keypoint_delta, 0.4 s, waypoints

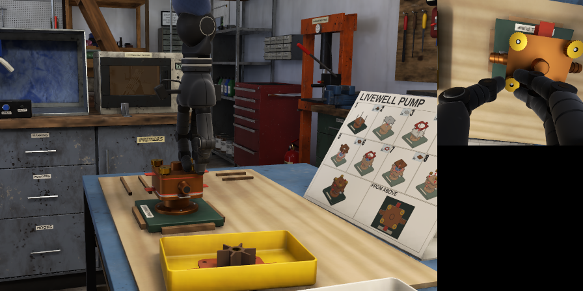R -41 197 999, 1 100 0, -37 0 93, 12, tips 0 -19 177, 15 14 178, -15 17 178. Base. Camera 331, 0 16 99, 100 -1 0

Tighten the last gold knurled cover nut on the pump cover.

R498500500481500511519500489t500508497i500497498m500494498 B500500500
